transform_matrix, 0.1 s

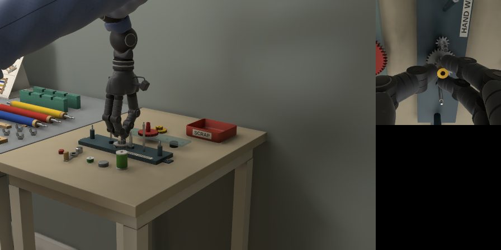R 696 -102 57, -5 -2 -100, -99 -15 5, 0, tips 0 -12 176, 15 12 178, -15 10 178. Base. Camera -244 -1187 506, 72 64 -29, 67 -74 2
matrix: 0.147 -0.988 -0.045 0.696 -0.989 -0.146 -0.017 -0.102 0.011 0.048 -0.999 0.057; gripper: 0.000; thumb: 0.000 -0.012 0.176; index: 0.015 0.012 0.178; middle: -0.015 0.010 0.178
base: 0.000 0.000 0.000

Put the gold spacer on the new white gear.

matrix: 0.148 -0.988 -0.049 0.696 -0.989 -0.147 -0.020 -0.103 0.013 0.051 -0.999 0.053; thumb: 0.000 -0.009 0.175; index: 0.015 0.009 0.177; middle: -0.015 0.008 0.177
base: 0.000 0.000 0.001
